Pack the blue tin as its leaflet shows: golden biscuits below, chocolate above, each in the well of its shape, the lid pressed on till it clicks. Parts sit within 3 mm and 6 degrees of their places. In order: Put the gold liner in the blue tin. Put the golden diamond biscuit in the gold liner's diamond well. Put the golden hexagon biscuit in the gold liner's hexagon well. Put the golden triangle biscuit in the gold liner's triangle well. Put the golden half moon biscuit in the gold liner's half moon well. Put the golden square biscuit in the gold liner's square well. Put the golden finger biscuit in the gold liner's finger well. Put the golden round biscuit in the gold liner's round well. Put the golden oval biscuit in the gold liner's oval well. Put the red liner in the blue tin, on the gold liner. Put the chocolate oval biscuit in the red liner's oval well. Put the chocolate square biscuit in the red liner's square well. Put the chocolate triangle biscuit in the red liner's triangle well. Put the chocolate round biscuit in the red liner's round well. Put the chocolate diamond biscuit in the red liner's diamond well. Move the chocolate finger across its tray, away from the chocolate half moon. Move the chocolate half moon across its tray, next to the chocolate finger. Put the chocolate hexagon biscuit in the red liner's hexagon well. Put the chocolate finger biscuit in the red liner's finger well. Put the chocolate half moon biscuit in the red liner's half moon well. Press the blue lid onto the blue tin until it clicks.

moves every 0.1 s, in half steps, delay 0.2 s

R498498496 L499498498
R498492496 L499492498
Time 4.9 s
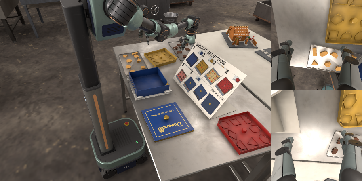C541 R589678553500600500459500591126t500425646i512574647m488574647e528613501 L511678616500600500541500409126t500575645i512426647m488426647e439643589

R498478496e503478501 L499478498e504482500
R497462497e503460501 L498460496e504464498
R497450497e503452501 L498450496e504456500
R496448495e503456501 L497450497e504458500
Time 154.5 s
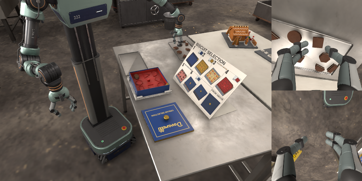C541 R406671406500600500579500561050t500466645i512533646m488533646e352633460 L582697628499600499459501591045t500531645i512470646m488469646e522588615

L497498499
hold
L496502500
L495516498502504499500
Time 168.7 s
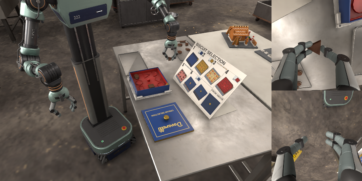C541 R406671406500600500579500561050t500466645i512533646m488533646e351633460 L554685548500600500400500505019t500517645i512481646m488481647e524589613

L413496436501480502500
L408498434499482503500
L407498437500482500500
L409500442500482500500
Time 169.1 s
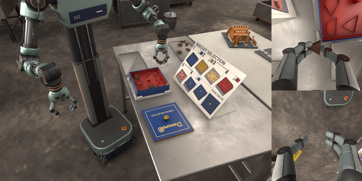C541 R406671406500600500579500561050t500466645i512533646m488533646e352633460 L535684534500600500400500490019t500517645i512481646m488480647e509613608

L414504449500484500500
L426514457500486500500
L440522464500490500500
L465530482500494500500
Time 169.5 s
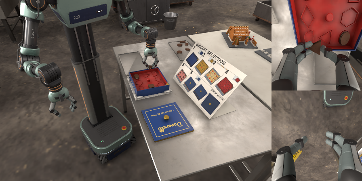C541 R406672406500600500579500561050t500466645i512533646m488533646e352633460 L517684521500600500403500478020t500517645i512481646m488480647e482634593

L488534496
L499524503
L502510504
hold
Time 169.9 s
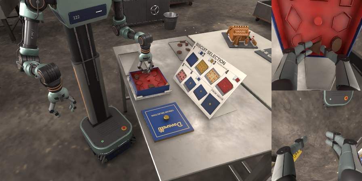C541 R406672406500600500579500561050t500466645i512533646m488533646e352633460 L510691517500600500404500474020t500517645i512481646m488480647e466638583

hold
L496510502
L496522502502500499500
L496524502
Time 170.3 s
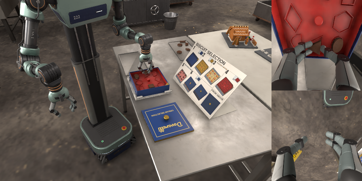C541 R406672406500600500579500561050t500466645i512533646m488533646e352633460 L510692518500600500404500474020t500517645i512481646m488480647e466638583

L498516501
L499510503
L499506503t500496499i500503500m500504499
L499506503t500498499i500501500m500501500
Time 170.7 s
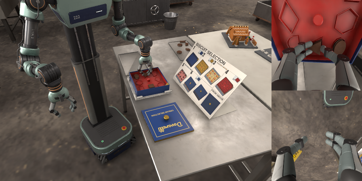C541 R406672406500600500579500561050t500466645i512533646m488533646e352633460 L510696517500600501404501474019t500517645i512481646m488481647e464639582

Lt500501500i500499500m500499501
Lt500502499i500497500m500497500
Lt500503500i500495501m500495501
Lt500504500i500494501m500494501
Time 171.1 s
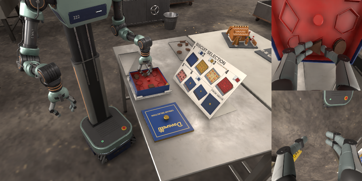C541 R406672406500600500579500561050t500466645i512533646m488533646e352633460 L510696517501600501404501474021t500519646i512481646m488481646e464639582

Lt500509500i500488501m500489501
Li500487501m500488501
Li500486501m500487501
Li500488501
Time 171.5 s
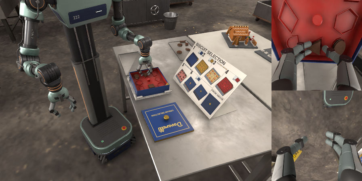C541 R406672406500600500579500561050t500466645i512533646m488533646e352633460 L510696517501600501404501474032t500525646i512477646m488477646e463639582

L501496502i500499500m500499500
L499472503i500505500m500504500
L502448504i500507500m500505500
L519440514500494500500m500504500
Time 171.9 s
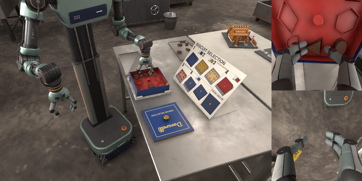C541 R406672406500600500579500561050t500466645i512533646m488533646e352633460 L510696517500600501404500474045t500529645i512466647m488467647e464639582

L542446524500488500500
L568464534501482502500
L586484545499476503500t500503500i500498500m500498500
L593496552498472501500t500505500i500495500m500495500
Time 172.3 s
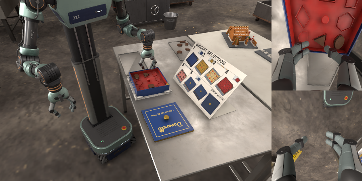C541 R406672406500600500579500561050t500466645i512533646m488533646e351633460 L516685521501600501405501468040t500529645i512472647m488472647e473637587

L593498557500472500500t500505500
L590498560500472500500
L588496561499472498500
L590500565499472498500
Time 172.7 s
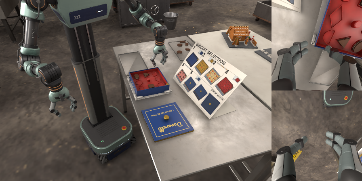C541 R407671406500600500579500561050t500466645i512533646m488533646e352633460 L536684532499600501414500450048t500533645i512468647m488468647e502622603

L587504568499472498500
L582512572500470500500
L576518575500472500500
L571522579499472498500
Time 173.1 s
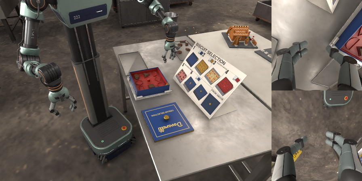C541 R406672406500600500579500561050t500466645i512533646m488533646e351633460 L555685546500600501426500432050t500534645i512467647m488467647e520599611

L567524583499472498500
L560524588499472498500
L555520592499472498500
L549514597500472500500
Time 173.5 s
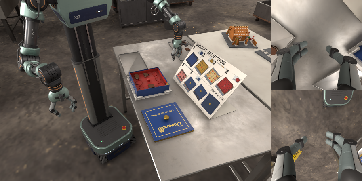C541 R406671406500600500579500561050t500466645i512533646m488533646e351633460 L571690563499600500443500418050t500534645i512467647m488467647e525590612

L542508602500472500500
L532502604502472499500
L526498604501472497500
L519500598501476497500
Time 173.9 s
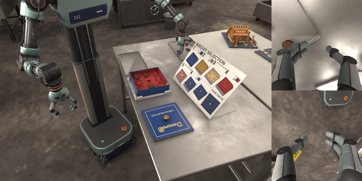C541 R407671406500600500579500561050t500466645i512533646m488533646e351633460 L582693584499600500462499408050t500534645i512467647m488467647e526586613

L511506590500480500500
L503512564500486500500
L500516543502490499500
L498510522
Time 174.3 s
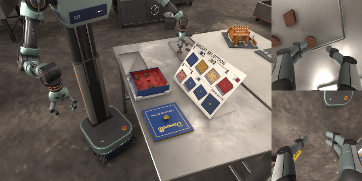C541 R406671406500600500579500561050t500466645i512533646m488533646e351633460 L586695605500600499478499402050t500534645i512467647m488467647e526584614

L499502507500498500500
hold
hold
hold
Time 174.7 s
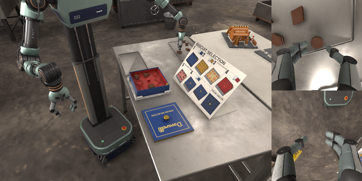C541 R407671406500600500579500561050t500466645i512533646m488533646e352633460 L586697609500600500481500402050t500534645i512467647m488467647e524589613

hold
L497514499
L497532499
L497534499
L496524500
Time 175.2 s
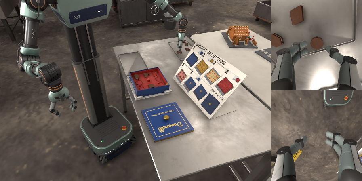C541 R407671406500600500579500561050t500466645i512533646m488533646e352633460 L586699609500600500481500402050t500534645i512467647m488467647e523591613

L496516500
L496510500
hold
hold
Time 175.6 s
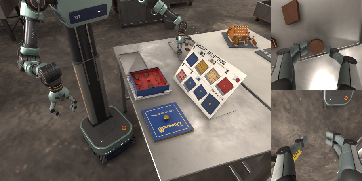C541 R407671406500600500579500561050t500466645i512533646m488533646e352633460 L586705608500600500481500402050t500534645i512467647m488467647e521599609

L498500501
Lt500496500i500504500m500504500
Lt500488500i500511500m500512500
Lt500497500i500502500m500503500
Lt500495499i500505499m500505499
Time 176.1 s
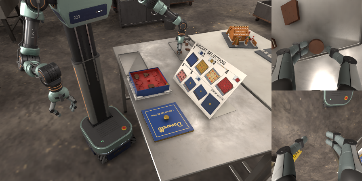C541 R406672406500600500579500561050t500466645i512533646m488533646e352633460 L586705608500600500481500402049t500534645i512468647m488468647e521600609

Lt500496499i500505499m500502499
Lt500494499i500506499m500505499
hold
hold
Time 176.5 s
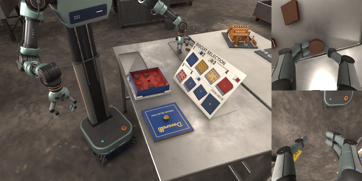C541 R406672406500600500579500561050t500466645i512533646m488533646e352633460 L586705608500600500481500402037t500527645i512472646m488474646e521600609

hold
L498494501
L498488501
L499466498
L500448489
L502448458499502498500
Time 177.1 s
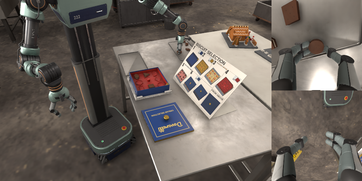C541 R407671406500600500579500561050t500466645i512533646m488533646e352633460 L586704608500600500481500402036t500527645i512473646m488475646e521599609

L502460426
L498474406499502498500
L491486395499504498500
L480494394499504498500
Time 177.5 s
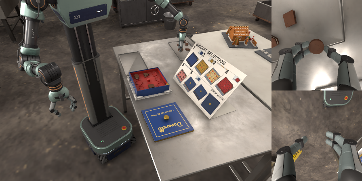C541 R406671406500600500579500561050t500466645i512533646m488533646e352633460 L587695600501600500481500402036t500527645i512473646m488475646e525587613

L469496400499504498500
L458492405497504499500
L449486404497504499500
L445480408499504498500
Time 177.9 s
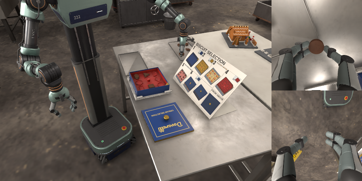C541 R407671406500600500579500561050t500466645i512533646m488533646e352633460 L583693577502600500478500403036t500527645i512473646m488475646e525591611

L441476414499504498500
L434472415499504498500
L434472419499504498500
L432476420
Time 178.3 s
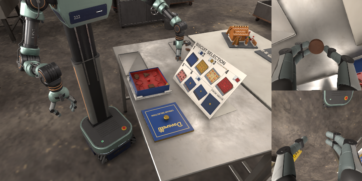C541 R406671406500600500579500561050t500466645i512533646m488533646e351633460 L572690557503600499475500403036t500527645i512473646m488475646e523595611

L431480418497502499500
L433486417499504498500
L433492415499504498500
L434496413499504498500
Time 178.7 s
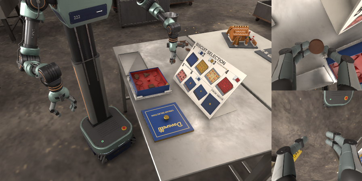C541 R406671406500600500579500561050t500466645i512533646m488533646e351633460 L558685539505600499473500404036t500527645i512473646m488475646e517606607

L437498411499504498500
L441498405499504498500
L450498406501504497500
L460500404501504497500
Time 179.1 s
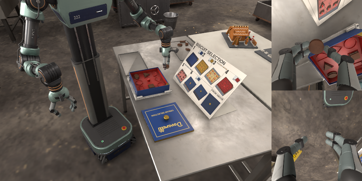C541 R406671406500600500579500561050t500466645i512533646m488533646e352633460 L544684520506600498470500405036t500527645i512473646m488475646e501629590

L470504406499504498500
L481514417
L488522436499502498500
L494528466
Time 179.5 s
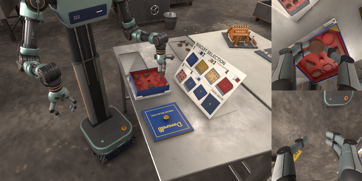C541 R406672406500600500579500561050t500466645i512533646m488533646e352633460 L535684499508600498467500406036t500527645i512473646m488475646e486640564

L499532492
L502520504
hold
hold
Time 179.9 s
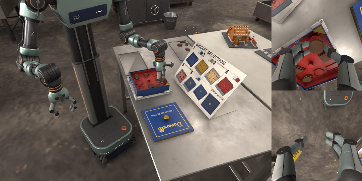C541 R406672406500600500579500561050t500466645i512533646m488533646e351633460 L534690489508600498466501406036t500527645i512473646m488475646e481641554

hold
L498512501
L498522501
L499522503
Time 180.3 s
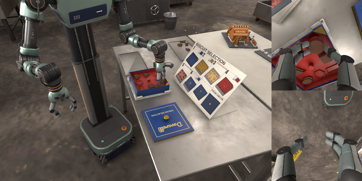C541 R406672406500600500579500561050t500466645i512533646m488533646e351633460 L534691490508600498466501406036t500527645i512473646m488475646e481641554

L499518503498502501500
L499510503
L499504503t500496499i500503500m500502500
L499504503t500499500i500501500m500501500
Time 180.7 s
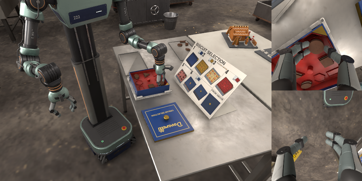C541 R406672406500600500579500561050t500466645i512533646m488533646e351633460 L534696489508600497466500406036t500527645i512473646m488475646e481641554

Lt500501500i500499500m500499500
Lt500502500i500498500m500497500
Lt500503500i500497500m500496501
Lm500496501
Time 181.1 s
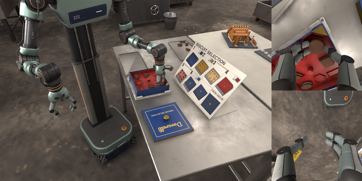C541 R406672406500600500579500561050t500466645i512533646m488533646e351633460 L534696489508600497466500406037t500528646i512473647m488476646e481641554

L499502503i500499500
Lm500495501
Lt500503500i500498500m500492502
L500498504i500497500m500490502
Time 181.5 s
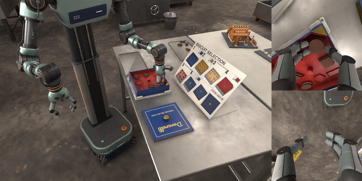C541 R406672406500600500579500561050t500466645i512533646m488533646e351633460 L534696489508600497466500406041t500531646i512470647m488475645e481641554

L500494504t500503500
L500482504t500503500m500492501
L499472503m500493501
L499464503t500501500m500499500
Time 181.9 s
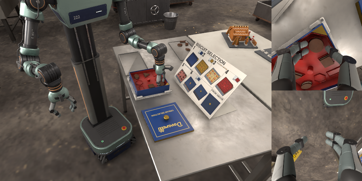C541 R406672406500600500579500561050t500466645i512533646m488533646e351633460 L534695490508600497466500406048t500533645i512468647m488468647e481641554

L499460503m500502500
L499460503
L500468500
L500480500
